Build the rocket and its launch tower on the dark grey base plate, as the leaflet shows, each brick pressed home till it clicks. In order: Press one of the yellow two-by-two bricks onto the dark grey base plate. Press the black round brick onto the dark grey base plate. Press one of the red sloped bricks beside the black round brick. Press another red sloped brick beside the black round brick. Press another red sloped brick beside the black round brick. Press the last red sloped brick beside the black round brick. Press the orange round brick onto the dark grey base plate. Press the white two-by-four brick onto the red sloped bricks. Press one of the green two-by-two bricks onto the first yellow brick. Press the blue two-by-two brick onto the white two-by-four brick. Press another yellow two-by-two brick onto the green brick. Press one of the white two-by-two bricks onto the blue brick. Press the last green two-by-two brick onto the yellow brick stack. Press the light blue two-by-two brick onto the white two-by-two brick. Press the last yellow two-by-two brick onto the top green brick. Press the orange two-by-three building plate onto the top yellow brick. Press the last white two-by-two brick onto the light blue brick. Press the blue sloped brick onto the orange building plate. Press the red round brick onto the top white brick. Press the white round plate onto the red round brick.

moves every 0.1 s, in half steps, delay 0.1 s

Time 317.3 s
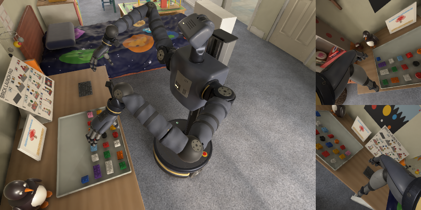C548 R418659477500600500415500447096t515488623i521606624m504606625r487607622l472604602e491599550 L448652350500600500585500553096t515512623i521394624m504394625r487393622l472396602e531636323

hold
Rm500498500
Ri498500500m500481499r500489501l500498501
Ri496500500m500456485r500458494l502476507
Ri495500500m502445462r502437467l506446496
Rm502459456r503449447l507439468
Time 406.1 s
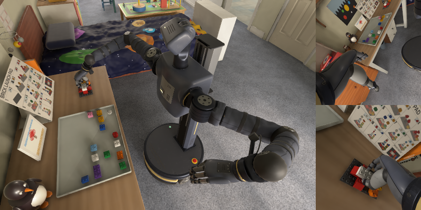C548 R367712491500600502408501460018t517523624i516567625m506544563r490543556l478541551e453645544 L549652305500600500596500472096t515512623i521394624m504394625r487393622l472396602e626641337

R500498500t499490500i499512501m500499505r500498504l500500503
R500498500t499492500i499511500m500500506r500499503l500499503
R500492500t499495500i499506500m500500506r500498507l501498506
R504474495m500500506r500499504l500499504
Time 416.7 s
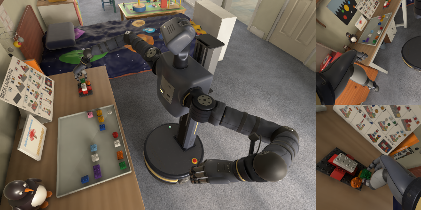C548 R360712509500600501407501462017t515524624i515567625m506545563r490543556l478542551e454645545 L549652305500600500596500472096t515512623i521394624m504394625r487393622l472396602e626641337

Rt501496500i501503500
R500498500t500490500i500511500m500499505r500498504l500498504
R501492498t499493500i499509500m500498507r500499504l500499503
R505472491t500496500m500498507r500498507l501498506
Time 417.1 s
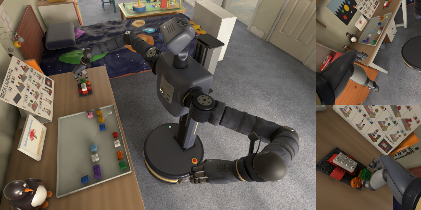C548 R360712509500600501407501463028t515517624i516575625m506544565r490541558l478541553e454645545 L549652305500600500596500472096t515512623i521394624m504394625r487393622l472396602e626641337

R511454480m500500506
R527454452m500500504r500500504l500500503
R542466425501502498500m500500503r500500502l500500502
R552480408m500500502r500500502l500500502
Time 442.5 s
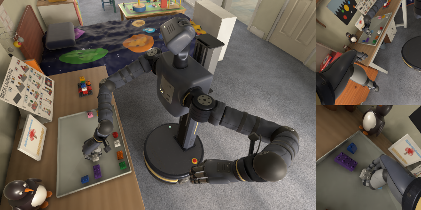C548 R420716354501600500408500461017t515524624i515567626m506543574r490540566l478539559e429670444 L549652305500600500596500472096t515512623i521394624m504394625r487393622l472396602e626641337

R500496500t504535486i506467485m500500497r500500497l501500497
R500476500t504535486i505467485m500500497r500500497
R498452506m500500497r500500497l501500498e489472501
R490438530m500500497r500500497l500500498
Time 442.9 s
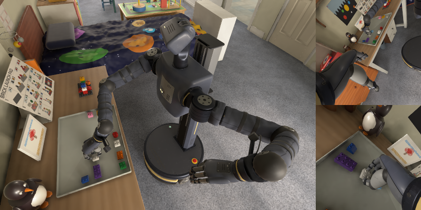C548 R420714353501600500408500461014t515526624i515566625m506543570r490540563l479539556e428669444 L549652305500600500596500472096t515512623i521394624m504394625r487393622l472396602e626641337

R479436556m500500497r500500497l500500498
R470452578
R465472592m500500497r500501497l500501498
R465486598e478490596
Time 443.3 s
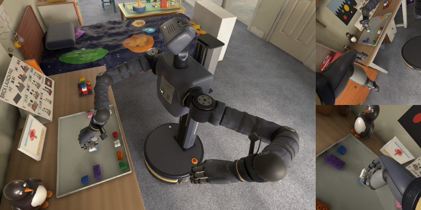C548 R416702364500600499408500461014t515526624i516566625m506544567r490540559l479540554e423663454 L549652305500600500596500472096t515512623i521394624m504394625r487393622l472396602e626641337

R464492600
R463492599m500501498r500501499l500501499
R465494598
R465494598502502501500
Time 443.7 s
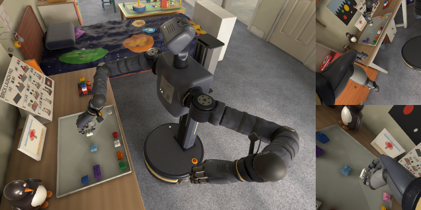C548 R408699385500600499408500461014t515526624i516566625m506544564r490541557l478541552e419662476 L549652305500600500596500472096t515512623i521394624m504394625r487393622l472396602e626641337

R463492599m500501499r499501499l500501499e511484599
R463494597e517480601
R465492598501500498500e524480599
R465492598e531484595
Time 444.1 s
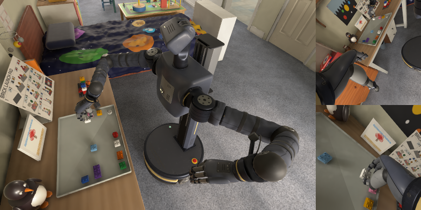C548 R399698407500600500408500462014t515526624i516566625m506545563r490542556l478542551e422659497 L549652305500600500596500472096t515512623i521394624m504394625r487393622l472396602e626641337

R463492599e537480590
R463494599
R465494598
R465494598
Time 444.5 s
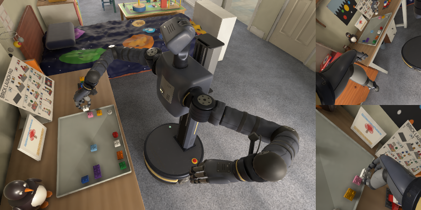C548 R391696428501600500408500462015t515526624i516566625m506545562r490542556l478542551e429655517 L549652305500600500596500472096t515512623i521394624m504394625r487393622l472396602e626641337

R463492597500502500500
R463492599
R464494600
R465494598
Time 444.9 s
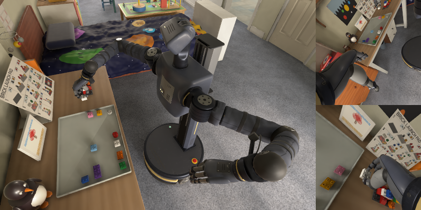C548 R384695449501600500407501462015t515526624i516566625m506545562r490542556l478542551e440651532 L549652305500600500596500472096t515512623i521394624m504394625r487393622l472396602e626641337

R465492598
R463492599
R463494597
R466496594
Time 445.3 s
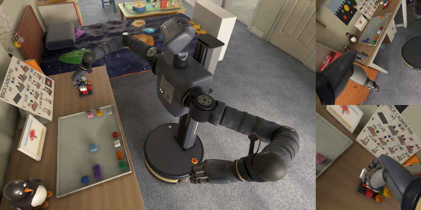C548 R376693471501600500407501462015t515526624i516566625m506545562r490542556l478542551e450646542 L549652305500600500596500472096t515512623i521394624m504394625r487393622l472396602e626641337

R469500587
R477508564
R485514537
R494512517
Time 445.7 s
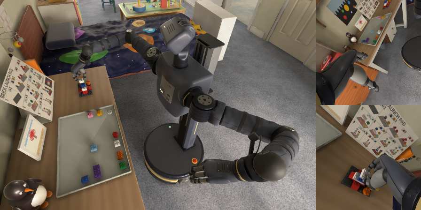C548 R369694489501600500407501462015t515526624i516566625m506545562r490542556l478542551e456643546 L549652305500600500596500472096t515512623i521394624m504394625r487393622l472396602e626641337

hold
hold
hold
hold
hold
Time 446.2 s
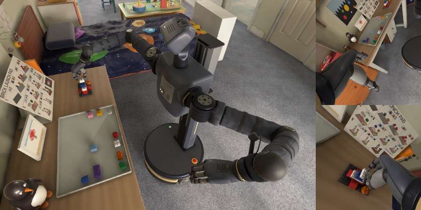C548 R368695491501600500407501462015t515526624i516566625m506545562r490542556l478542551e456642546 L549652305500600500596500472096t515512623i521394624m504394625r487393622l472396602e626641337

R499500497
hold
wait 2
R498510499500502500500
R496520499501504498500
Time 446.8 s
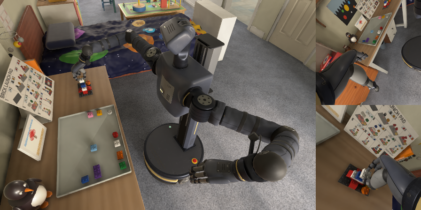C548 R368695491501600500407501463015t515526624i516566625m506545562r490542556l478542551e456643546 L549652305500600500596500472096t515512623i521394624m504394625r487393622l472396602e626641337

R496524499
R497520501
R499516502
R500512500
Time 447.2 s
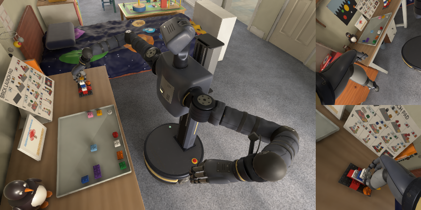C548 R367700491502600500407502464015t515526624i516566625m506545562r490542556l478542551e455644545 L549652305500600500596500472096t515512623i521394624m504394625r487393622l472396602e626641337

R500512500
R500514500
R500518500
R500524500
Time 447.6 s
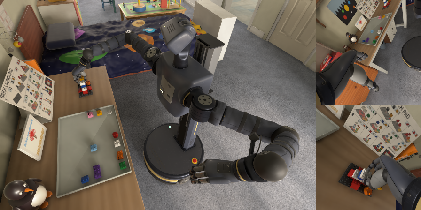C548 R367701490501600500407501464014t515526624i515566625m506545562r490542556l478542551e455644545 L550652305500600500596501472096t515512623i521394624m504394625r487393622l472396602e626641337

Rt506534486r500501500
hold
R500518500
hold
Rt504526491i504474490
R500512500t501509498i501491498
R500506500t500499500i500501500
R500504500t500498500i500502500
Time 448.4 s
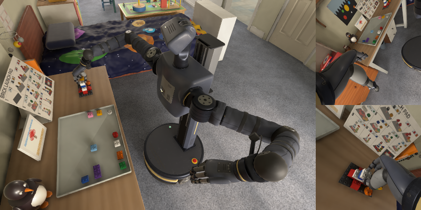C548 R367702490501600500407501464015t515525624i515566625m506545562r490543556l478542551e454644545 L550652305499600500596501472096t515512623i521394624m504394625r487393622l472396602e626641337

R500502500t501498500i501503500
R500500500t501497500i501504500
R500498500t500490500i500511500m500499505r500498503l501498503
R500496500t500492500i499508500m500498507r500497504l501497504
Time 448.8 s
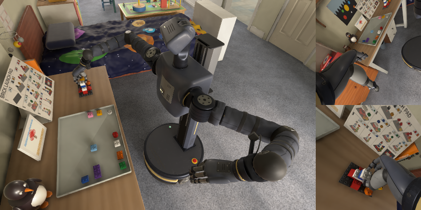C548 R367703490502600500407502464020t515522624i516570625m506545562r490543556l478542551e454644545 L549652305500600500596500472096t515512623i521394624m504394625r487393622l472396602e626641337

R501492498t500495500m500499508r500500505l500499504
R505478491i500501500m500500506r500500503l500499502
R513462479m500500505r500500502l500500502
R531464451r500500502
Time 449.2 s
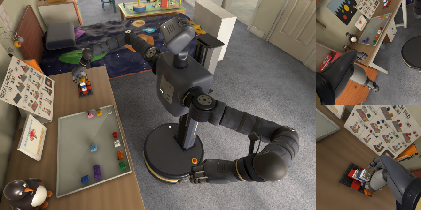C548 R368700490502600500407502464031t515515624i515578625m506544571r490541561l478540555e454644545 L549652305500600500596500472096t515512623i521394624m504394625r487393622l472396602e626641337

R546476427r500500502l501500502
R553490412r500500502
R554496408r500500502l500500502
R556502409r500500502l500500502
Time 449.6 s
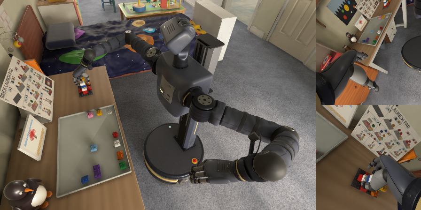C548 R376695476501600500407501464031t515515624i515578625m506543574r490541563l479540557e453644544 L549652305500600500596500472096t515512623i521394624m504394625r487393622l472396602e626641337

R556504409e464512475
R554504408498498499500r500499501
R554502408r500499501
R556506409
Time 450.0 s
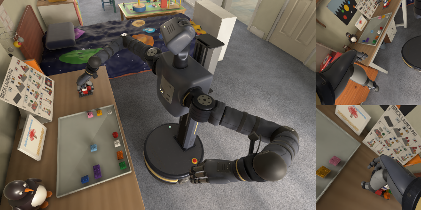C548 R388695456501600500407501464031t515515624i515578625m506543574r490541565l478539559e446647538 L549652305500600500596500472096t515512623i521394624m504394625r487393622l472396602e626641337

R556506409
R555506411
R553506410500498500500
R554506408
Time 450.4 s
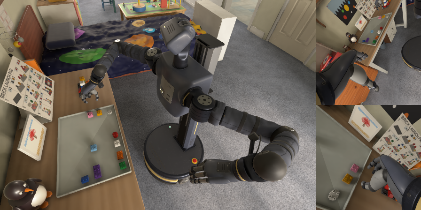C548 R401696436501600500407501464031t515515624i515578625m506543574r490540566l478540559e435653526 L549652305500600500596500472096t515512623i521394624m504394625r487393622l472396602e626641337

R556506409e451524406
R556506409e456520399
R556504409e462518392
R556506409500498500500
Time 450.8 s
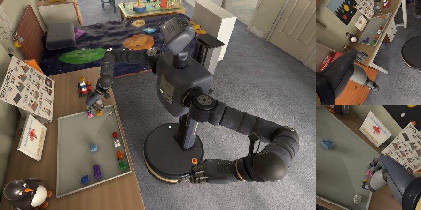C548 R413697417501600500407501463031t515515624i515578625m506543574r490540566l478540559e425659506 L549652305500600500596500472096t515512623i521394624m504394625r487393622l472396602e626641337

R553506410
R553506410
R556504409
R556504409e502506387
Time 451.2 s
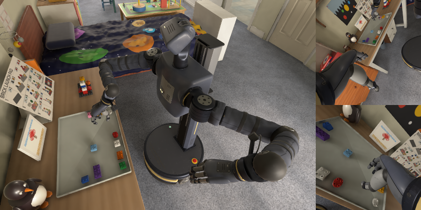C548 R425699397501600500407501462031t515515624i515578625m506543574r490540566l478540559e420664482 L549652305500600500596500472096t515512623i521394624m504394625r487393622l472396602e626641337

R555504411499498502500
R555504411
R556506409500498500500e525500394
R556506409e524472398
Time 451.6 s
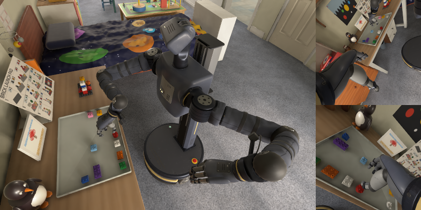C548 R437700377500600500408500461031t515515624i515578625m506543574r490540566l478540559e422665458 L549652305500600500596500472096t515512623i521394624m504394625r487393622l472396602e626641337

R555506411e524448405
R555506411e536464406
R553508410e545472410
R551518416e549476417
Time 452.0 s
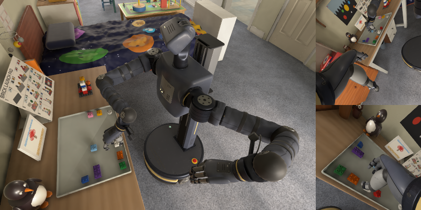C548 R449701358500600500408500461031t515515624i515578625m506543574r490540566l478540559e429658436 L549652305500600500596500472096t515512623i521394624m504394625r487393622l472396602e626641337

R543526428e548494434
R528532455
R513534479e520528485
R504522495e506522500
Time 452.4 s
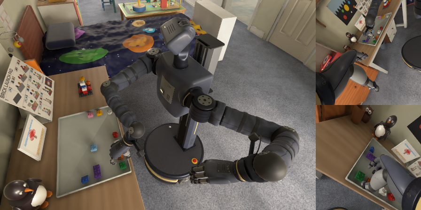C548 R458706343500600501408501461031t515515624i515578625m506543574r490540566l478540559e439657422 L549652305500600500596500472096t515512623i521394624m504394625r487393622l472396602e626641337

Re501512503
hold
R500500500
R499502502t500504500i500496500
